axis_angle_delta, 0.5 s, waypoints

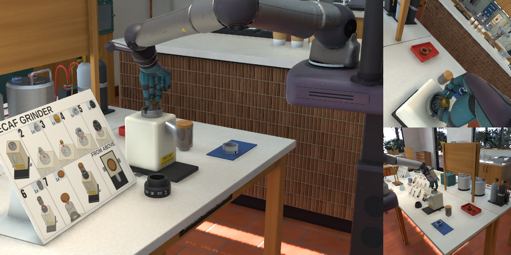R 569 75 217, -2 1 -100, 6 -100 -1, 29, tips 15 25 124, 23 69 125, 6 69 125, -10 40 66, -21 39 60. Base. Camera -216 1616 675, 37 -88 -30, -92 -39 1

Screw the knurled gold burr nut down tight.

position: 0.0 -0.1 0.2; rotation: -0.01 -0.03 1.00 37.5; gripper: 2.0; thumb: 0.0 0.4 0.0; index: 0.0 -0.4 0.0; middle: 0.0 -0.5 0.0; ring: 0.0 0.0 0.0; little: 0.1 0.0 0.0
base: 0.0 0.0 0.0
